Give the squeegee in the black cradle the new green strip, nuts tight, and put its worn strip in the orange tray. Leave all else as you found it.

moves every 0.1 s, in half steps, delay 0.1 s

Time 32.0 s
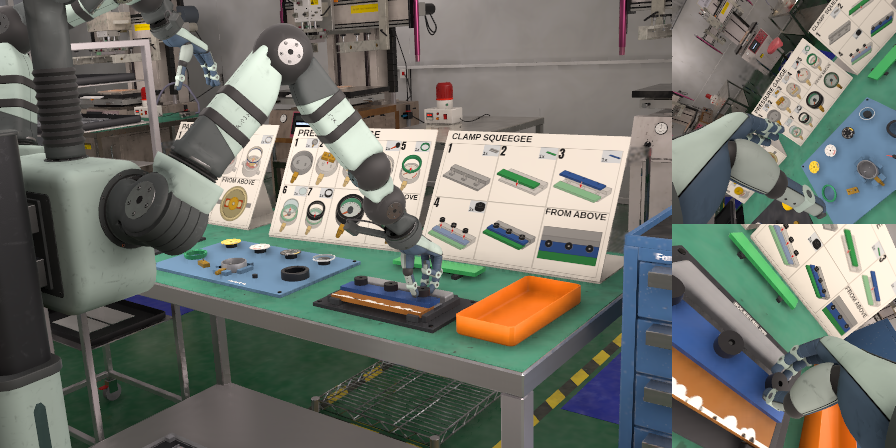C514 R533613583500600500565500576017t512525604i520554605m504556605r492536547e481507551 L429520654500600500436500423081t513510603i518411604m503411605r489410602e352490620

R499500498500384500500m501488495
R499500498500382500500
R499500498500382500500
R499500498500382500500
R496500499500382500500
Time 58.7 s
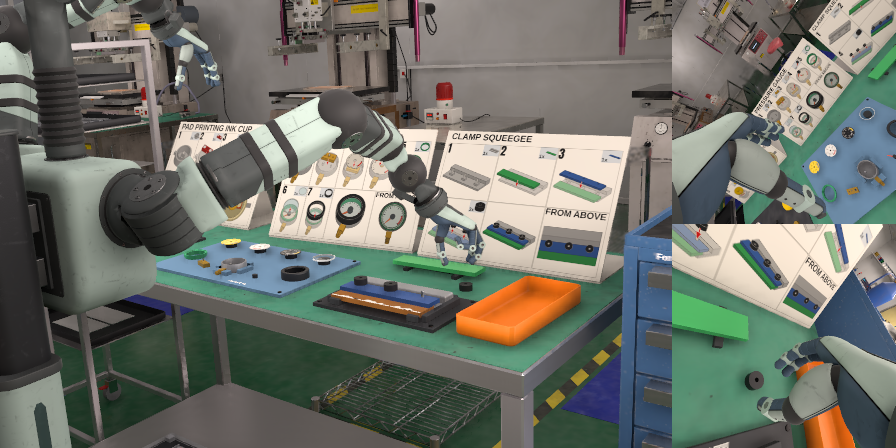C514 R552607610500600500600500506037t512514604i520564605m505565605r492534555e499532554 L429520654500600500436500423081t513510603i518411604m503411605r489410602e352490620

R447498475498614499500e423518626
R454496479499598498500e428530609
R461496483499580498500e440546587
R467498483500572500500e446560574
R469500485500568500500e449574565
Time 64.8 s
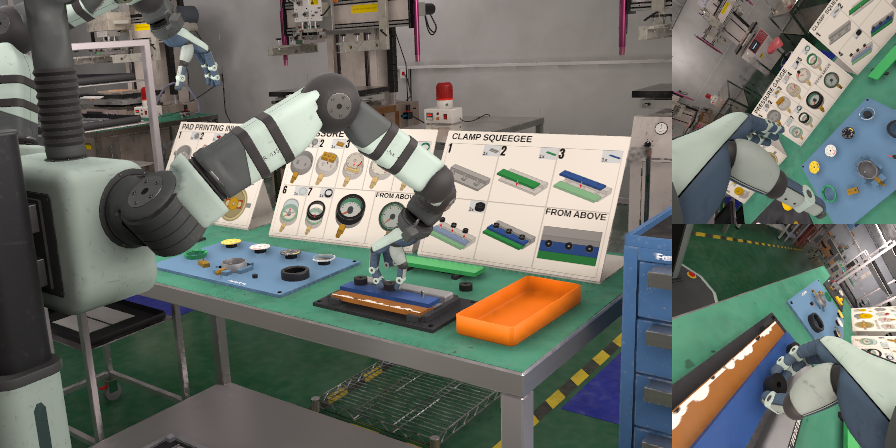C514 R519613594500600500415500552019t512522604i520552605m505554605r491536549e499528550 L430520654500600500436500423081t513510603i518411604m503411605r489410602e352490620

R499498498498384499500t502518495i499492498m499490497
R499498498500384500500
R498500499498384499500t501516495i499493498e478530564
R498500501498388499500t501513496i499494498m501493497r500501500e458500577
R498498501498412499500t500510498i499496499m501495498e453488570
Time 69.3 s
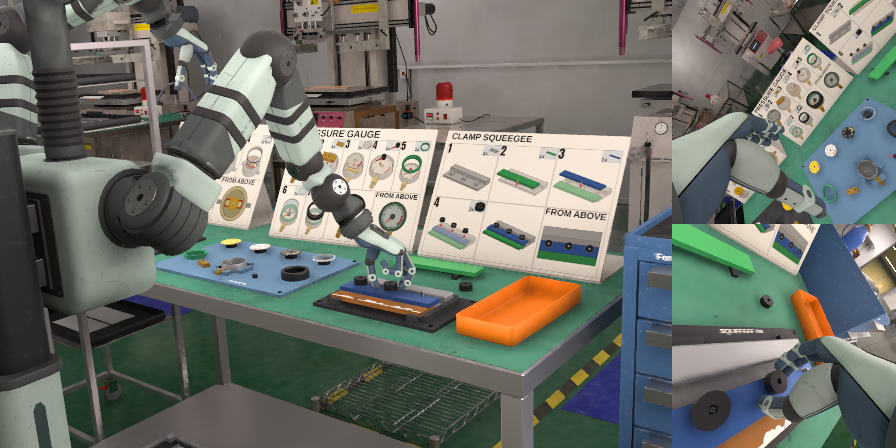C514 R520613594500600500598500478034t513516604i520563605m505563605r492534555e474509567 L429520654500600500436500423081t513510603i518411604m503411605r489410602e352490620

R500498500500618500500
R501500498500618500500
R501500496500618500500
R499500496500616500500
R499500498500616500500e505586541
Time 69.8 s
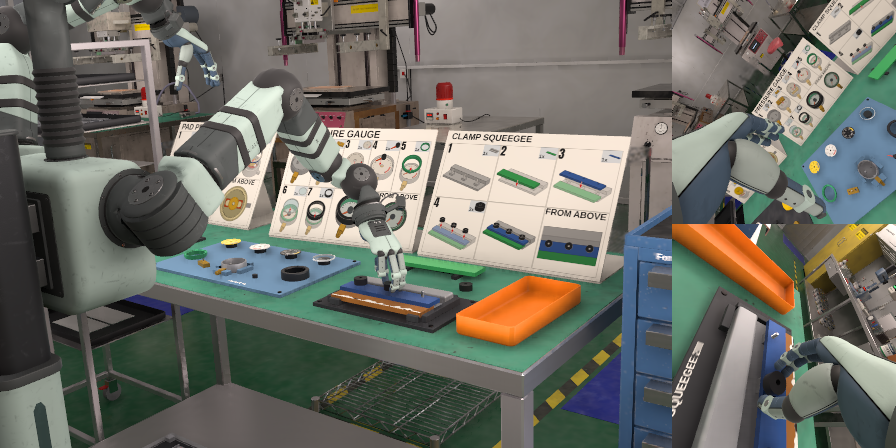C514 R520613594501600500525500403034t513516604i520563605m505563605r492534555e476526581 L429520655500600500436500423081t513510603i518411604m503411605r489410602e352490620

R499500498502614501500
R497496497502614501500
R497500497502614501500e552536471
R497500495501602502500e560508450
R498496493501560502500
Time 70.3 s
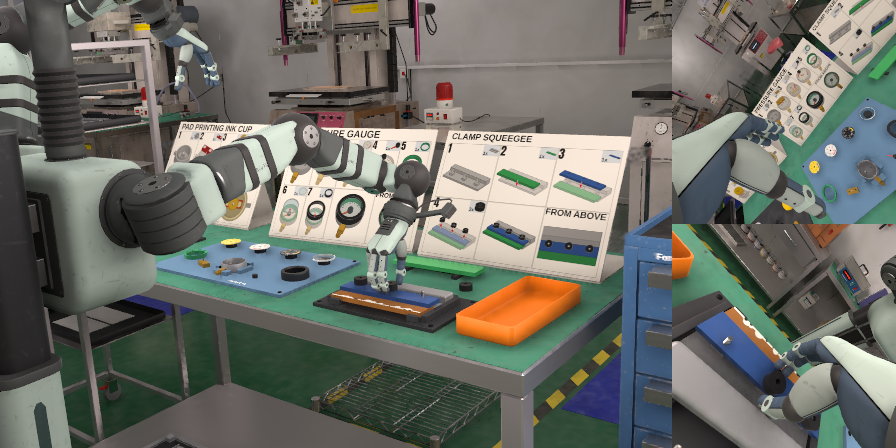C514 R520613594502600499426501433034t513516604i520563605m505563605r492534555e483543584 L429520655500600500436500423081t513510603i518411604m503411605r489410602e352490620

hold
hold
hold
Rt500502500i500498500m500498500
R497500497t500505500i500496500m500495500e504496495
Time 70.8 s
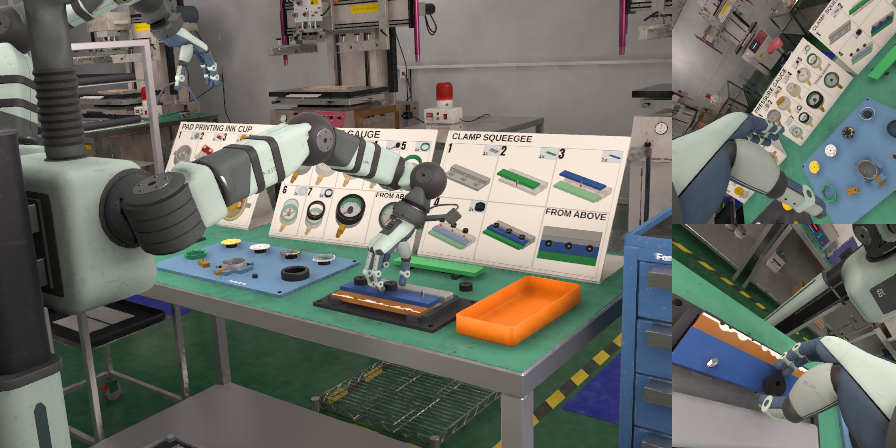C514 R520613594501600499411500455034t513516604i520563605m505563605r492534555e487543579 L429520655500600500436500423081t513510603i518411604m503411605r489410602e352490620

R497500497500498500500i500496500e504492493
Rt500504500i500496500m500495500e504496495
Rt500504500i500496500m500496500
R498498499500496500500t499500500i500501500m500499500
R498498499500484500500t500505499i500499500m500498499
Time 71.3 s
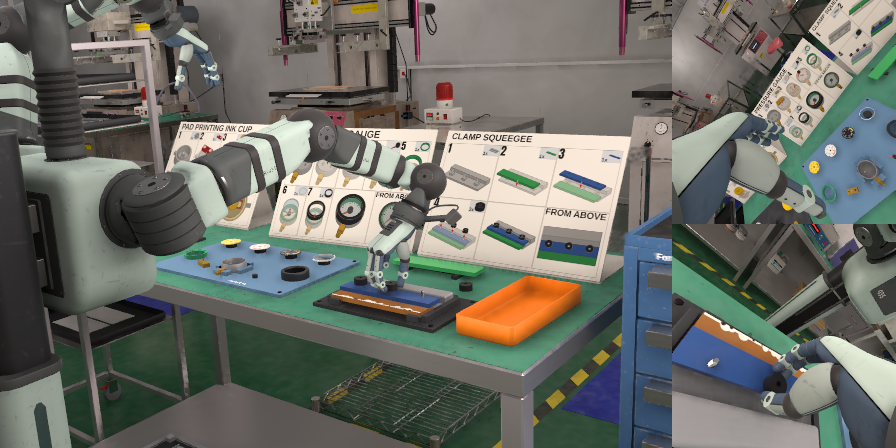C514 R520613593501600499411500454023t513521605i520557605m505556605r492534555e488541578 L429520654500600500436500423081t513510603i518411604m503411605r489410602e352490620

R496498499500468500500t501512497i500496499m500495498r500500498
R498498499500434500500t501517495i499492498m499492497
R498498499500400500500r500500497
R496496501500384500500t500517495i499493499m500491497
R496496501500382500500t499516495i499494498r500500498
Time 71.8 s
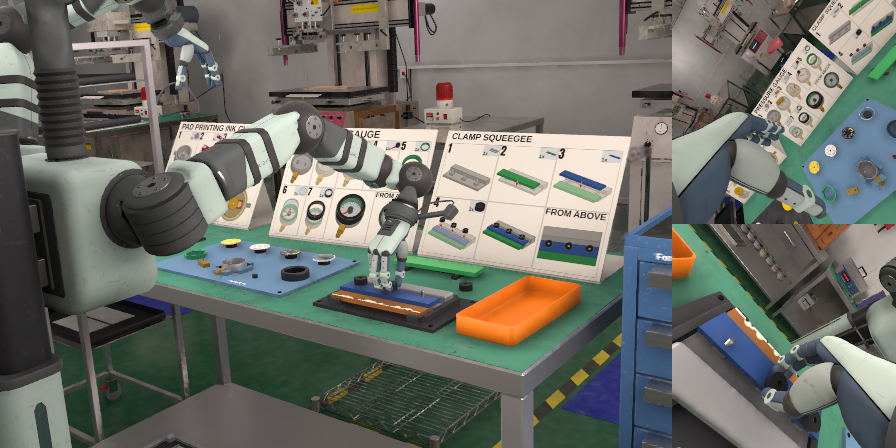C514 R521613594500600499442500418018t514524604i519554605m504556605r492534553e481536583 L430520654500600500436500423081t513510603i518411604m503411605r489410602e352490620

R496496501500382500500r500500498
R496496499500382500500t498516495r500500498
R496496499500382500500
R496496501501382498500r500501498
R496496501501382498500
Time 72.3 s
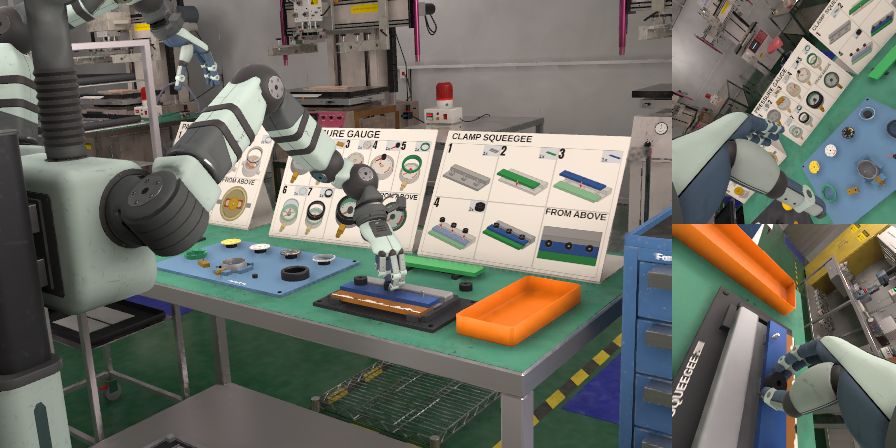C514 R520613594500600500546500411018t515524604i519554604m505555605r492534550e465520584 L429520654500600500436500423081t513510603i518411604m503411605r489410602e352490620

R494498498500382500500
R494498498500382500500t497515495m500490496r500501499e500456454
R494498498500382500500
R494498498500390500500
R495500496502398501500r500501499
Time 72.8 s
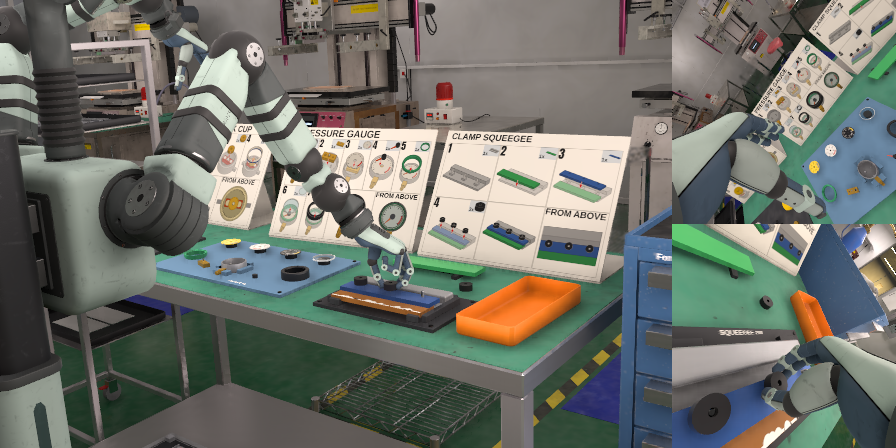C514 R520613594500600500600500499018t514525604i519555604m505556605r492535548e462507573 L429520655500600500436500423081t513510603i518411604m503411605r489410602e352490620

R495500496502402501500
R497500497500404500500
R497500497500402500500
R497500497500394500500
R497500497502386501500
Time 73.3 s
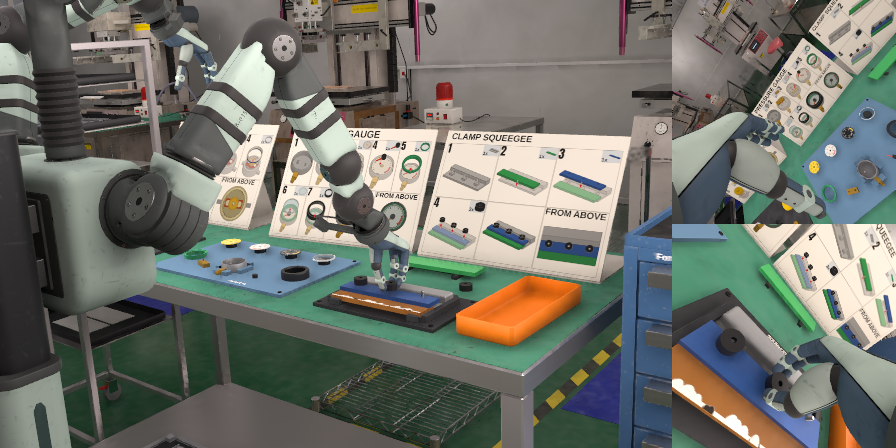C514 R519613594500600499562500579018t512525604i519554604m506556605r492536547e479505551 L429520654500600500436500423081t513510603i518411604m503411605r489410602e352490620

R497500497502384501500
R499500498500382500500
R499500498500382500500
R499500498500382500500
R498500499500382500500t501516495i500495499
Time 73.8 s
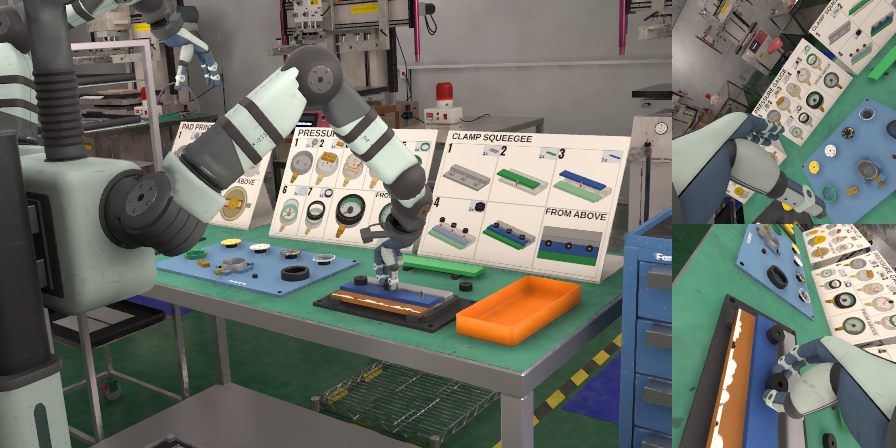C514 R519613594500600500461500592018t512524604i519553604m506556605r492536547e493517544 L430520654500600500436500423081t513510603i518411604m503411605r489410602e352490620

R498500499500384500500
R498500499500382500500
R498500499498384499500
R498500501498384499500
R498498501498384499500
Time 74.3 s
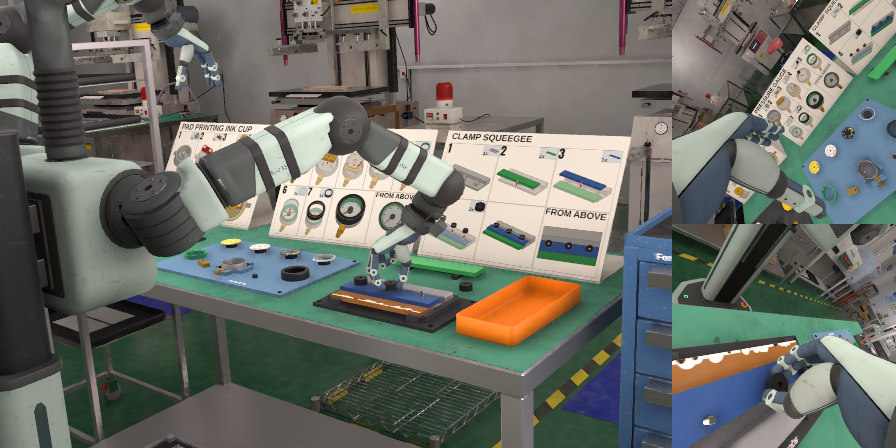C514 R520613593500600500400500507018t512524604i520553604m506556605r492536547e501537554 L430520654500600500436500423081t513510603i518411604m503411605r489410602e352490620

R496498501500384500500e475524568
R495500503500392500500e456494577
R495498503498416499500e454488568
R494496500498444499500e461490551
R496498501500456500500
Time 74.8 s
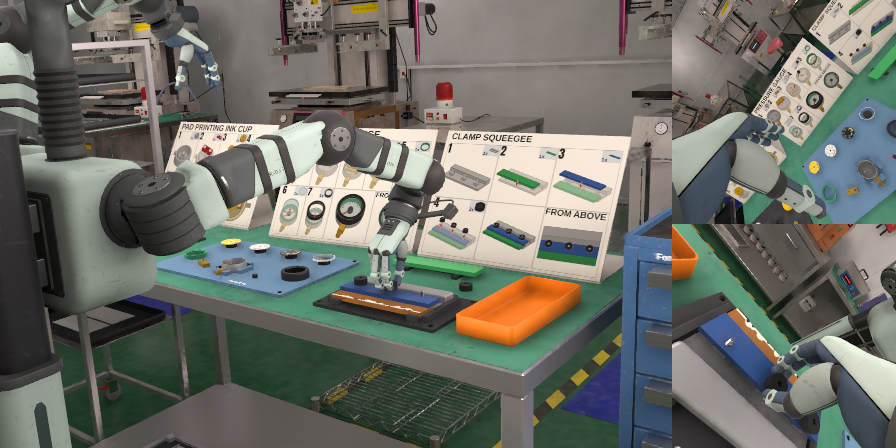C514 R520613594500600500439500421018t513523604i520553604m506555605r492536547e494541570 L429520654500600500436500423081t513510603i518411604m503411605r489410602e352490620

R496498501501458498500
R494500500501460498500e455502550
R494498500500470500500t500516495i499497499m499491497
R494496498500486500500
hold
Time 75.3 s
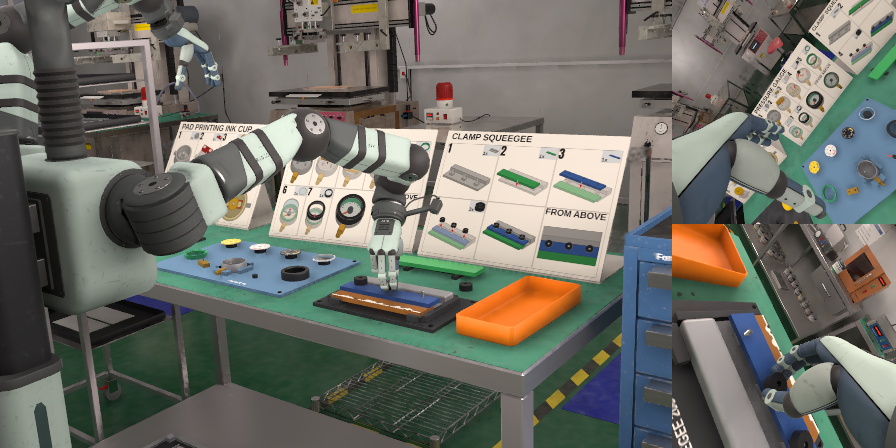C514 R520613594500600500472500404018t514524604i520554605m506555605r492536547e484541582 L429520654500600500436500423081t513510603i518411604m503411605r489410602e352490620

hold
hold
R494498498t499508498i500498499m500496498e495496503
R496498499t500501500i501500500m501500500e495494503
Rt500499500i500501500m500501500e498496501
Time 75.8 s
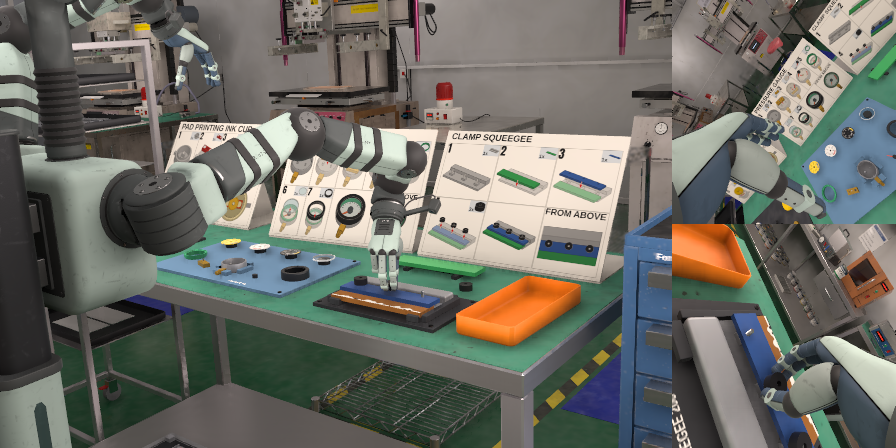C514 R520613594500600500474500403018t514524604i520554605m505555605r492536547e482540583 L430520654500600500436500423081t513510603i518411604m503411605r489410602e352490620

R496498499502504499500
R498500499501516498500t500499500i499501500m500501500
R499500498500534500500i500501500m500501500
R497500497502566501500t499495500i500505500m500505500
R495500495502596501500t499494500i500507500m500506499r500499504
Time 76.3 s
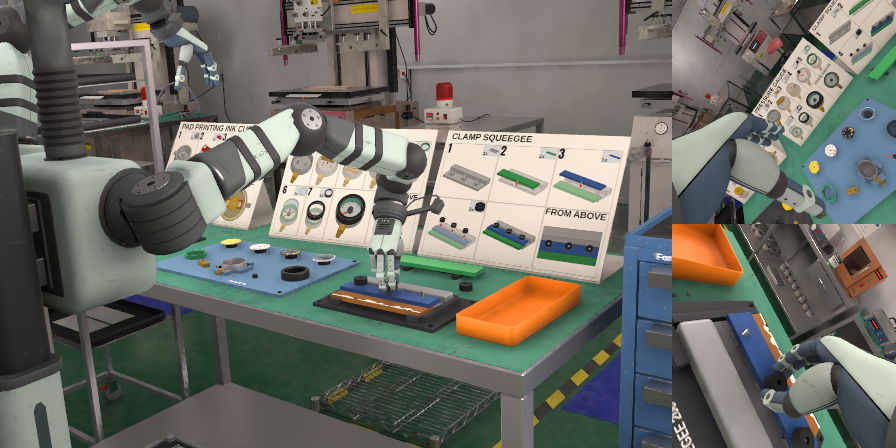C514 R520613594501600500462500407023t515522604i520557605m505558606r492536547e485538580 L429520654500600500436500423081t513510603i518411604m503411605r489410602e352490620

R497498495500612500500t498495500i500505500m500504499r500498505
R497498495500616500500m500501500r500498506
R495500496500618500500r500499504
R495500496500616500500r500500503
R494498498502616501500r500500502
